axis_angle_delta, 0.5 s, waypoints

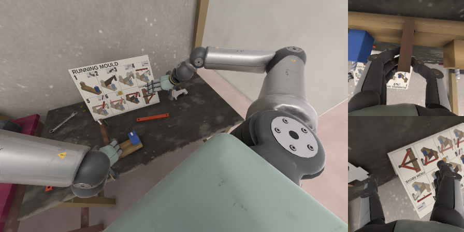R 586 -323 140, 63 23 -74, 21 87 45, 126, tips 0 -76 145, 23 74 147, 0 74 147, -23 75 147. L 456 43 88, 71 -17 -68, 18 98 -6, 11, tips 0 14 143, 23 -14 146, 0 -14 146, -23 -14 146. Base. Camera 112 -50 588, 48 -39 -79, -63 -78 0

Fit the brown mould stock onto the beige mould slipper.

right position: 0.1 0.0 0.0; thumb: 0.0 0.1 0.0; index: 0.0 0.0 0.0; middle: 0.0 0.0 0.0; ring: 0.0 0.0 0.0
left position: 0.0 0.0 -1.6; rotation: 0.21 0.52 0.83 0.1; gripper: 0.0; thumb: 0.0 -3.8 -2.6; index: 0.0 2.6 -1.3; middle: 0.0 2.6 -1.3; ring: 0.0 2.8 -1.5
base: 0.0 0.0 0.0
